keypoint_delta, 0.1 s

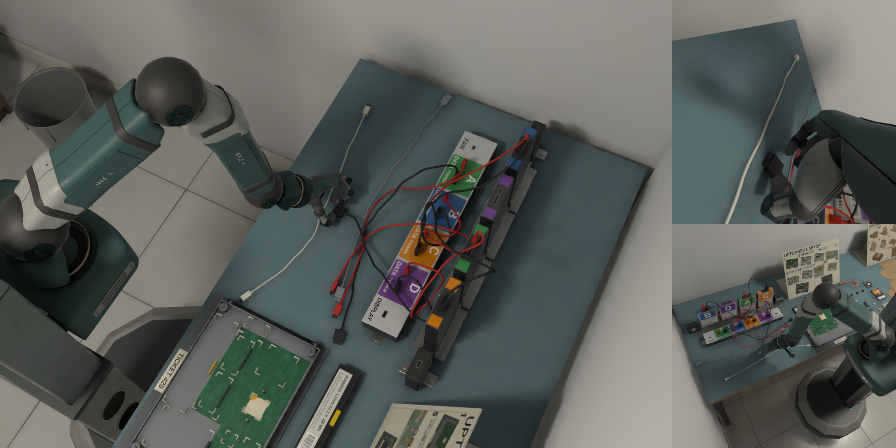R -92 1418 738, 39 88 -27, 57 0 82, 20, tips 16 22 106, 17 70 108, 6 44 74. Base. Camera 1431, -7 89 45, 100 7 0

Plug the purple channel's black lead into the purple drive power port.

R505510498501500503497500495t501502499i501498499m500500499 B500500500
